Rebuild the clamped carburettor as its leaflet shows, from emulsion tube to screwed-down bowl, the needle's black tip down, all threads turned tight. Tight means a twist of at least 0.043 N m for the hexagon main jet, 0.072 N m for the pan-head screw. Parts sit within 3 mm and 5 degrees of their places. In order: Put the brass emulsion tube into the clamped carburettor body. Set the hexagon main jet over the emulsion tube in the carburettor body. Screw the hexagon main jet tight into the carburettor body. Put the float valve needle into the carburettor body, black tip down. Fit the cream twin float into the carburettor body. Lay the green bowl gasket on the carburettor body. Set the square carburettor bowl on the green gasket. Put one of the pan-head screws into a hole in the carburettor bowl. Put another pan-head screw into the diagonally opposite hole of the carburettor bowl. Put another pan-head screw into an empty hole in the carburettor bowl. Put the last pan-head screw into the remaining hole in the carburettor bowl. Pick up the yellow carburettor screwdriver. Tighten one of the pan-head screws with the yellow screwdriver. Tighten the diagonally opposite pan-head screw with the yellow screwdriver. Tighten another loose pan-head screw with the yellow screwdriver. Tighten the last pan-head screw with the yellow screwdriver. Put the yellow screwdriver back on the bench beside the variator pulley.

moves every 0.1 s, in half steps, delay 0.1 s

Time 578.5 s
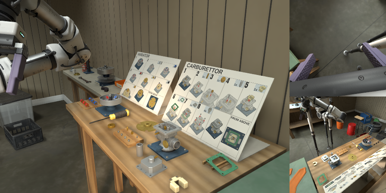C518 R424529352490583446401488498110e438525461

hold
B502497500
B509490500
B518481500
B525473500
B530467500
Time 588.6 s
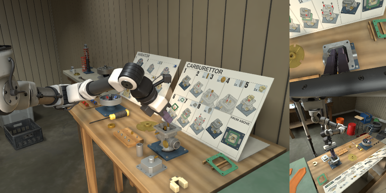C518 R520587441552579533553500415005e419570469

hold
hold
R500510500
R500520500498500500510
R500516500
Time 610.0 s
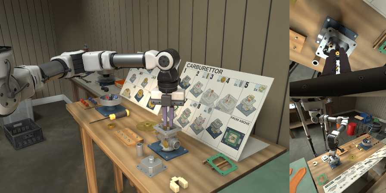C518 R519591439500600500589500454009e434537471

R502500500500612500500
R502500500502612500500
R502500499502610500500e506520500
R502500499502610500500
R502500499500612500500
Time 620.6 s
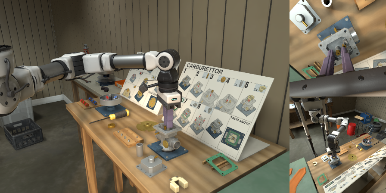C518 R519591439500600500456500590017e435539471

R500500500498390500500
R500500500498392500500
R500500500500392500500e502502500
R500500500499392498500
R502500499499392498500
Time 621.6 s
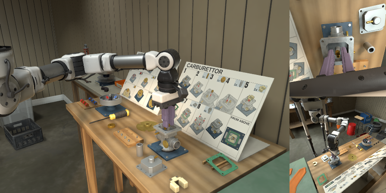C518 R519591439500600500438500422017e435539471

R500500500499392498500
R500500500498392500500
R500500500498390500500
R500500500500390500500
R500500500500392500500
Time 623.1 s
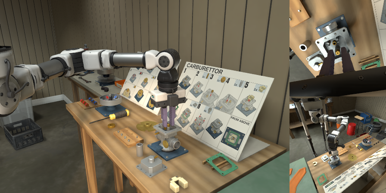C518 R519591439501600500593500536017e434536471

hold
R500500500500500500500
hold
hold
hold
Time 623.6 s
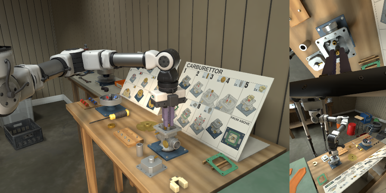C518 R519591439501600500594500535009e434536471

R500500500500506500500
R500500500500534500500
R500500500502566500500
R500500500502590500500
R500500500502602500500
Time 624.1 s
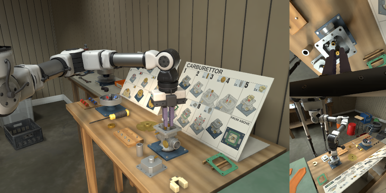C518 R519591439500600500600500502009e434536471

R500500500500608500500
R500500500500610500500
R502500500502612500500
R502500500502612500500
R502500500502610500500
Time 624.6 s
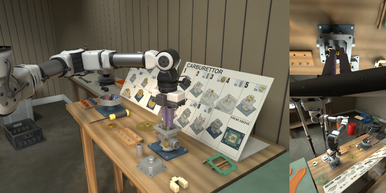C518 R519591439500600500555500417009e434536471

R502500499502610500500
R502500499502612500500
R502500499500612500500
R502500499500610500500
R500500498500610500500
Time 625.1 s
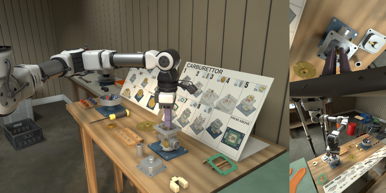C518 R519591440500600500457500410009e434536471

R500500498502610500500e504530501
R500500498502612500500
R501500496500612502500
R501500496500610502500
R500500498502610500500
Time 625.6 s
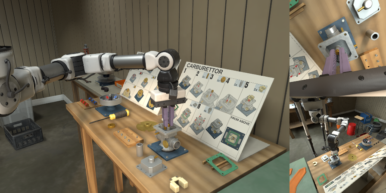C518 R519591440500600500401500489009e435539471

R499500498502612500500
R499500498500612502500
R499500498500604502500
R499500498500566500500e502506500
hold
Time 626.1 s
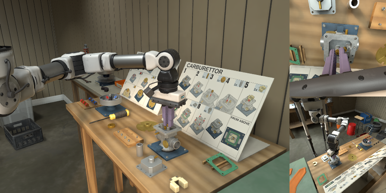C518 R519591440501600500434500575009e434539471

hold
hold
R500500498500502500511
hold
hold
hold
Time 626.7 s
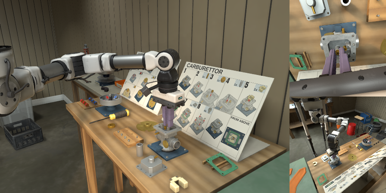C518 R519591439501600500438500579016e434539471

hold
hold
R498486501500494502500
R496462501497486503500
R489452503495466505500
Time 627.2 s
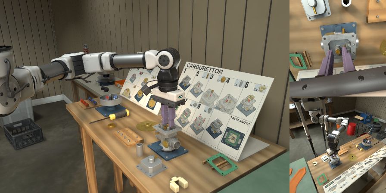C518 R518587439500600499435500576020e435538471

R482462508490436508500
R475476510485418511500
R473486510482412508500
R473492510480412505500
R472496512479412503500
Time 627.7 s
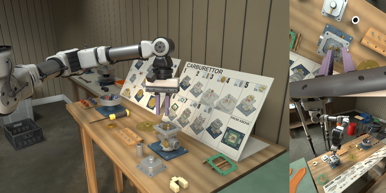C518 R512581442498599484401501515020e427537473

R472500514480412499500
R474502514481412495500
R475506516481412493500e414536507
R475510518482412489500
R474514520484412488500
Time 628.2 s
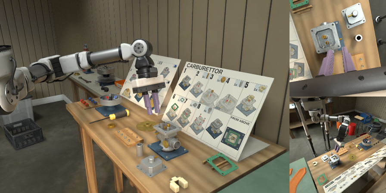C518 R505582446522594474422501437020e405544476

R476516523487412486500
R475518525490412483500
R473522524492412482500e412538480
R473528526495412480500
R472536528499412479500
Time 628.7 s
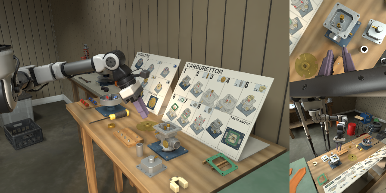C518 R498587452550587497493500400020e382553471

R470550530502414482500
R470564530506416483500e479570476
R476568523506434485500e492574475
R486562513504466493500
R492552506
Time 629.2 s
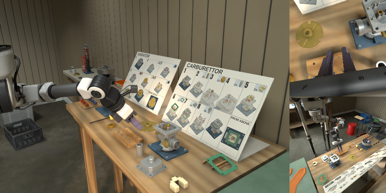C518 R492603459552579532553500415020e375568465

R497542503500498500500
R498528500500500500480
R500514500
R500504500
hold
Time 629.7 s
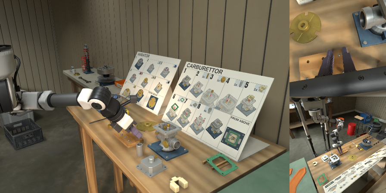C518 R492609459552579533553500415012e374571463

hold
hold
hold
hold
R502472500
R504442499
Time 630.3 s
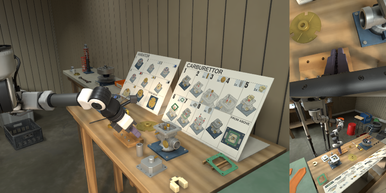C518 R492607459552579533553500415004e375570464

R515420491
R527408484
R546410474
R562422468
R576440461
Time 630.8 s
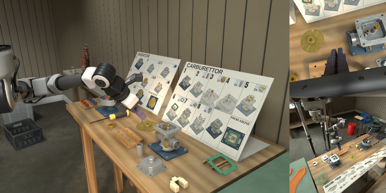C518 R501585454552579533553500415004e391559472

R581458456
R574484459
R560508466500500498500
R533524482
R512528495
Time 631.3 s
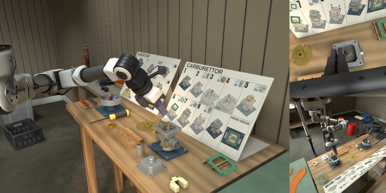C518 R518582445552579533553500415004e414556474

R500518500
hold
hold
hold
R502514499
R502526499
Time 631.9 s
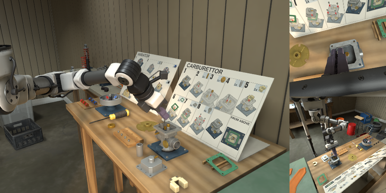C518 R518585445552579533553500415004e413558473

R500526500
R500520500
R500510500
hold
hold
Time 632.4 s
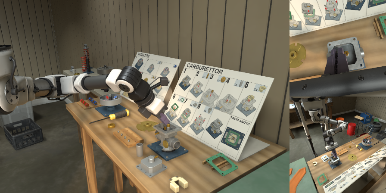C518 R518590445552579533553500415004e412560473

R500500500500500500510
R500500500500500500507
hold
hold
hold
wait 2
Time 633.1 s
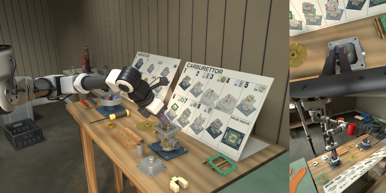C518 R518590445552579533553500415010e412560473

R500500498
hold
R500500500
R500496500
R500476494498506501500
R503456480497518505540
R506456450494542515540
R509472424491564527540
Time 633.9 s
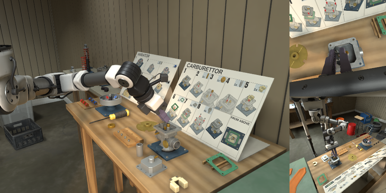C518 R518584442552581527545500411011e414555474

R509488407492576533540
R506498401496578534534
R505506398500578533500
R505512398504578532500
R506522401511578532500
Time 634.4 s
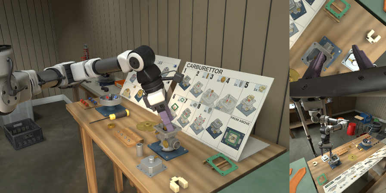C518 R519582420535594495483501401066e427548473

R505530404515576531500
R504542410520574528500
R505552421521570522500
R504558441515552514500e569512455
R503560464509530506500
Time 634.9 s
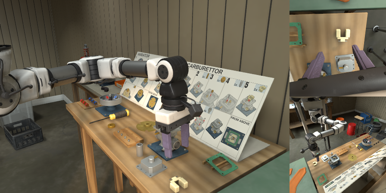C518 R521592395503600496423500436066e456541461

R502550484503512503500
R501536496502504500500
R500518500
R500506500
hold
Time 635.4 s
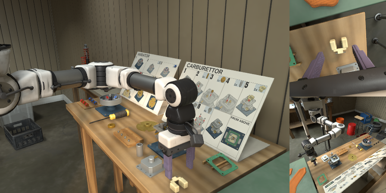C518 R521603390500600500415500448066e461546457

hold
R499520496500502500500
R498540493498504500500
R497546495
R499536498
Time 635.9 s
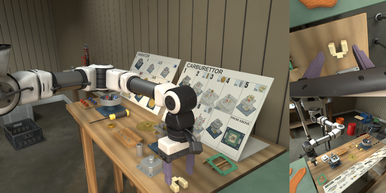C518 R521610389500600499414500449066e461549457

R500520500
hold
hold
R500500500500500500460
R500500500500500500460
R500500500500500500460
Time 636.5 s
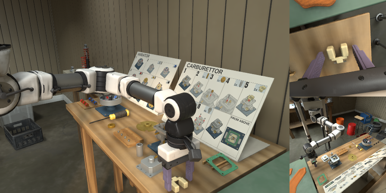C518 R521612389500600499414500449059e461551457

R500500500500500500460
R500500500500500500460
R500500500500500500490
R500500500500500500490
R500500500500500500490
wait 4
R500474500
R499448504
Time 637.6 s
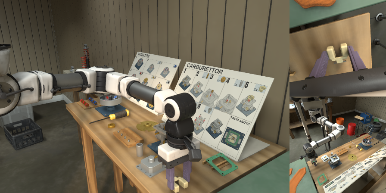C518 R521611389500600499414500449046e461550457

R499426518
R498418534e484466515
R498418551
R498428565
R497440578502498500500
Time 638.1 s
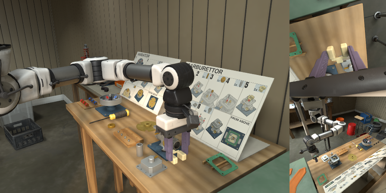C518 R521590400500600499414500449046e455540462

R497450586
R496460590
R497468594
R496476596
R496486596
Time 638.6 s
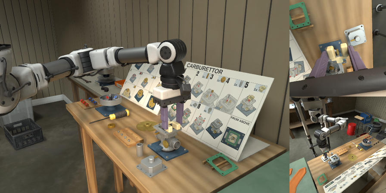C518 R519580424500600500414500448046e442535468

R497500588502498500500
R497510571e470510511
R498520543e484518506
R499524518500500500500
R501516504
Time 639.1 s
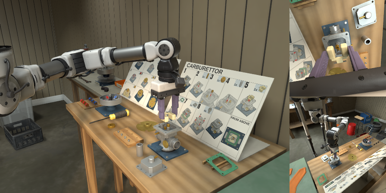C518 R519583439500600500415500448046e435537471

R500508500
hold
hold
R500520500
R500538502
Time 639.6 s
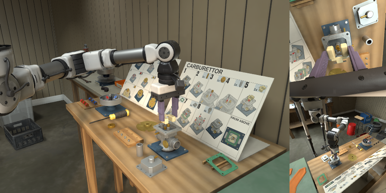C518 R519585439500600500415500448046e435539471

R500536502
R500524502
R500518500
R500516500
R500510500
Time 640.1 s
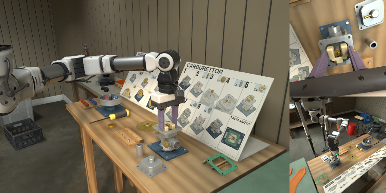C518 R519592440500600500415500448046e435542471

hold
hold
R500504500500502500510
hold
hold
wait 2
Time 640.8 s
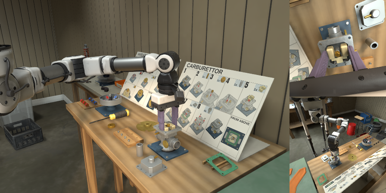C518 R519593440500600500414500448055e435542471

hold
R501490496
R506464493
R530452481500498500527
R562460460
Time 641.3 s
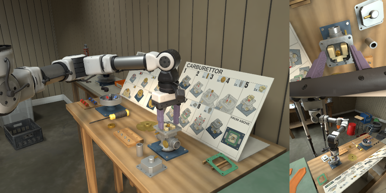C518 R520588439500600500414500448056e438539470

R585480447
R593496443
R592510445
R590520444500498498500
R588534446
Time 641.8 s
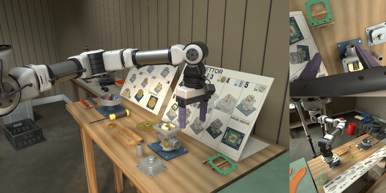C518 R540585426499600499415499448083e458536460

R583550451
R567562461
R546568472
R526562486
R511548497
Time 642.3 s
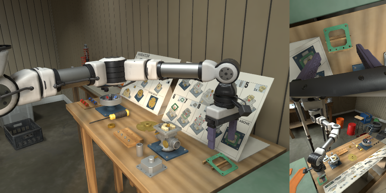C518 R559599414499600499415499447083e475541445

R502530500
hold
hold
hold
R500510492515500508500
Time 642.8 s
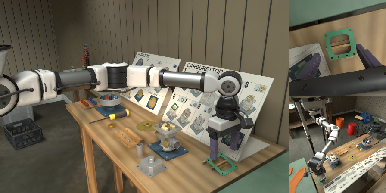C518 R560606414499600500415499447083e475545444

R500520484527500515500
R501526480529502518500
R501528486525500515500
R500530492516500510500
R501532496
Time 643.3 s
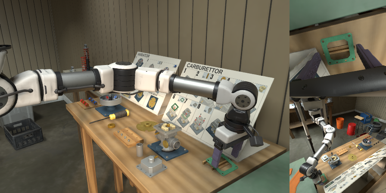C518 R560612410487597520415500447083e485544431

R500520500
R500508500
hold
R500500500500500500489
hold
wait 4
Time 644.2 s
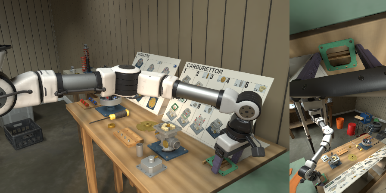C518 R560615410486597521415499447083e485546430

hold
hold
hold
hold
R498470501
R493440504499500498500e486478523
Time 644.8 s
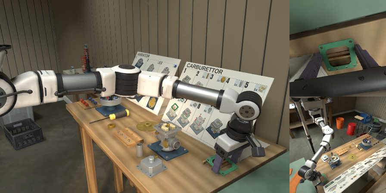C518 R560613410486597521415499447076e485544430

R476418515495500497500
R458414529493500496500
R442420541491500496500
R430434548489500495500
R420448554487500495500
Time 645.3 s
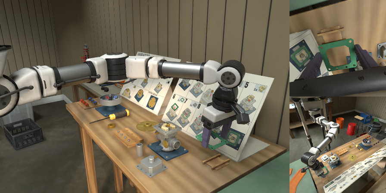C518 R551594417491598516415501448076e476537443

R416458557487500495500
R413466559487500495500
R413476561489500495500
R416488557489500495500e401518556
R427498552489500495500
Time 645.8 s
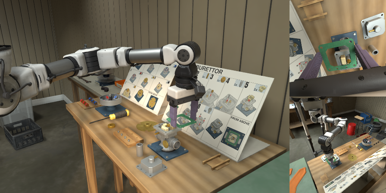C518 R526584434499600504415501448076e445536467

R452514535492500498500
R475524516
R493518504
hold
hold
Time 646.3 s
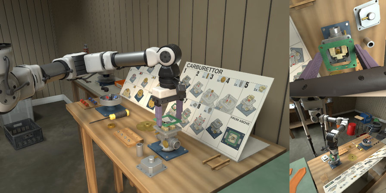C518 R519587438500600500415500448076e436539471

hold
hold
R500512500
R500524500
R500524500
R500518500
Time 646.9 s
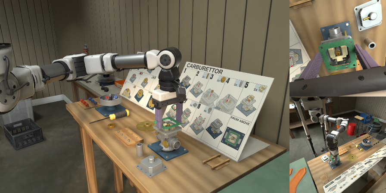C518 R519591438500600500415500448076e436541471

R500512502
R500512502
R500508500
hold
hold
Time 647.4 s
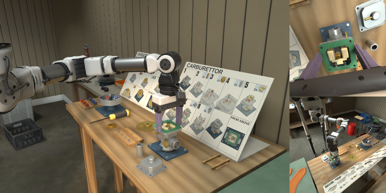C518 R519593438500600501415500448076e436542471

hold
R502500499
R502502499
hold
R500504500
hold
hold
R500502500
R500500500500500500510
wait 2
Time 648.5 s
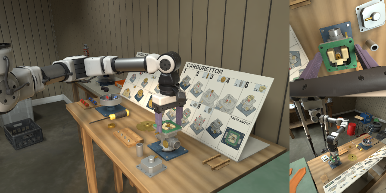C518 R520593438500600501415501448076e436542471

hold
R500496500
R500474500
R499450496498494500491
R491446485498466500500
